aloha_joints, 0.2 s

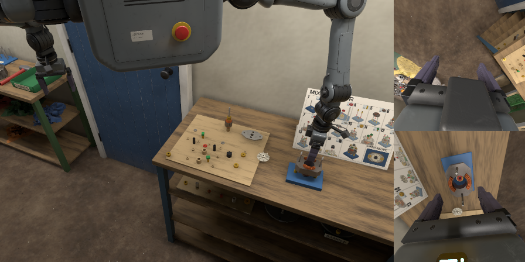R joints -1 84 -107 88 18 -4 34, -53 -581 168, 0 1 -100, -83 56 0, 84. L joints 76 80 -100 123 -71 -15 131, 318 388 384, 0 0 -100, 0 -100 0, 94. Torso joints 770. Base. Camera -754 51 995, 74 -16 -66, -22 -98 -1
[1.331, 1.397, -1.753, 2.154, -1.237, -0.260, 2.287, 1.00, -0.014, 1.462, -1.860, 1.543, 0.307, -0.071, 0.601, 0.89, 0.770, 0.000, 0.000, 0.000]

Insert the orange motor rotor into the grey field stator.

[1.332, 1.397, -1.752, 2.154, -1.239, -0.260, 2.288, 1.00, 0.014, 1.503, -1.833, 1.597, 0.287, -0.023, 0.569, 0.47, 0.770, 0.000, 0.000, 0.000]
